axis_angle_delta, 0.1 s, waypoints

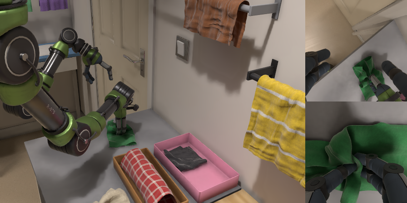R 518 171 18, 0 0 -100, -21 -98 0, 0, tips 0 -8 145, 12 5 147, -12 6 147. L 513 360 202, 31 0 -95, 71 -66 23, 80, tips 0 49 145, 12 -48 147, -12 -49 147. Base. Camera 46 -898 796, 45 76 -47, 86 -50 2

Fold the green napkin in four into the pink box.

right position: -0.1 -0.1 2.2; rotation: -0.95 -0.24 -0.21 0.2; gripper: 0.1; thumb: 0.0 2.7 -1.6; index: 0.0 -2.0 -1.1; middle: 0.0 -2.1 -1.1
left position: 0.0 0.0 0.0; rotation: -0.20 -0.90 0.37 0.8; gripper: 8.1; thumb: 0.0 0.0 0.0; index: 0.0 0.0 0.0; middle: 0.0 -0.1 0.0
base: 0.0 0.0 0.0
